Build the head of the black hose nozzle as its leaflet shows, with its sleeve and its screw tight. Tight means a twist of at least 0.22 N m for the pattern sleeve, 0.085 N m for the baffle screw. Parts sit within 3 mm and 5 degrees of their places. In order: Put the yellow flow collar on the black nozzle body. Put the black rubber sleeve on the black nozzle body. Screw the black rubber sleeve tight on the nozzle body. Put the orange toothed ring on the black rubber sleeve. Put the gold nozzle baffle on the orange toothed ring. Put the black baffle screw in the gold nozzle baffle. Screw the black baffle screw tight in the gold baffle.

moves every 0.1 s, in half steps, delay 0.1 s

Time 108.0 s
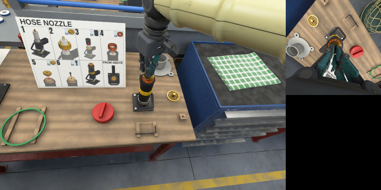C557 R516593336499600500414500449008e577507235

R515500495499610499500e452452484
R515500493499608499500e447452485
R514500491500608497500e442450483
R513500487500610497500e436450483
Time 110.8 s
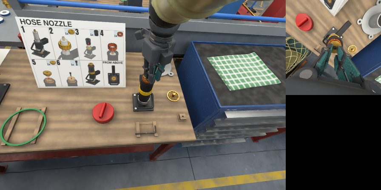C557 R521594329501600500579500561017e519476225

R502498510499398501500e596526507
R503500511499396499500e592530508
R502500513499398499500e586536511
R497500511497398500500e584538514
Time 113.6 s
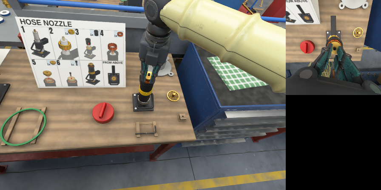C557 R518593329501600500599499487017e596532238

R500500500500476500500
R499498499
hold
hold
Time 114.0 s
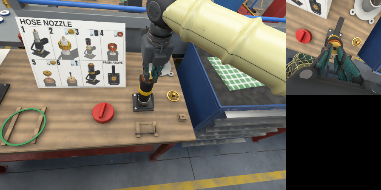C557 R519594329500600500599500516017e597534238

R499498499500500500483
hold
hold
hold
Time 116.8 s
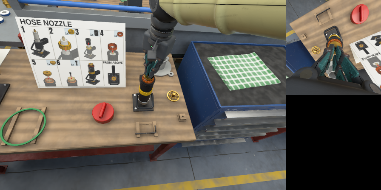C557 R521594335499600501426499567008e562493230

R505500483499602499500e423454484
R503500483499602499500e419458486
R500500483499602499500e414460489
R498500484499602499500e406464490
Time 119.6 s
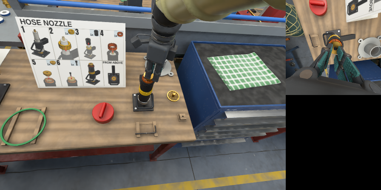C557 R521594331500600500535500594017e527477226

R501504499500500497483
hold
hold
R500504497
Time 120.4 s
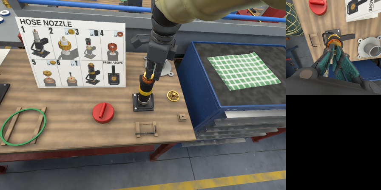C557 R522594331500600500536500593008e526477226

R496504490500562500500e443492501
R497504494499538499500e462496502
hold
hold
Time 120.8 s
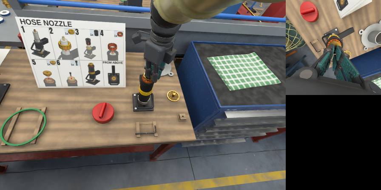C557 R521594330500600500563499578008e519476225

R499504496500514500500
R499504496500526500500
R497504494499540499500
R494504494499550499500
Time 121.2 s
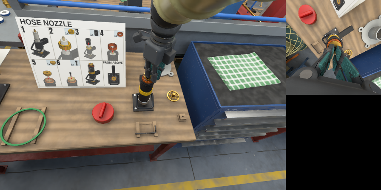C557 R521594330500600501571499570008e516475225

R494506494500546500500
R496506496500536500500e469502503
R499504499497522500500
hold
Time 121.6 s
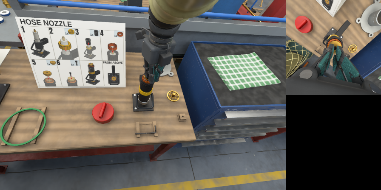C557 R520594329500600501588499547009e507475225

hold
R500504500500502500535
R500502500
hold
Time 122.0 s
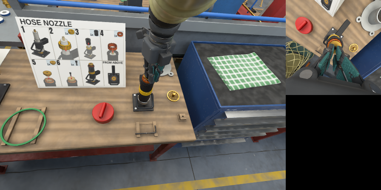C557 R520594329500600500589500545015e506475226

R497498500501502499500
R497482500508500497500
R499464499517500497500
R500448494524500498500
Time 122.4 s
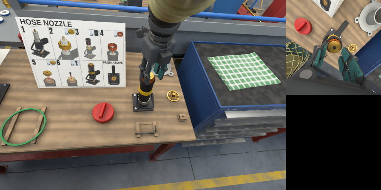C557 R520592330501600504589497545044e506474224

R497440492530500498500e469468428
R498436490532500498500e465468421
R496440487531500497500e480472423
R498452487524500498500
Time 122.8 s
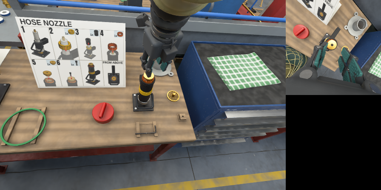C557 R520579328503597526589486543044e501468209

R501468490516500498500
R500486497507500498500
R497496500503500500500
hold
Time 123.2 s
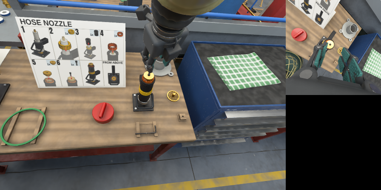C557 R520573326504593535589481541044e499465199

hold
hold
hold
hold
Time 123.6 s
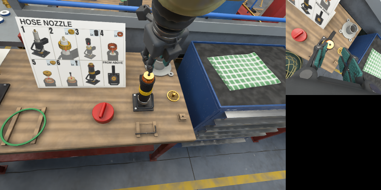C557 R520573326503593536589481541044e500464199

hold
hold
hold
hold
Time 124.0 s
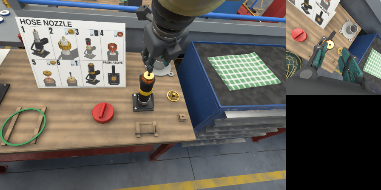C557 R520573326503593536589481541044e500464199

hold
hold
hold
hold
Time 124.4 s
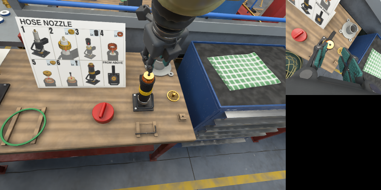C557 R520573326503593536589481541044e500464199

done
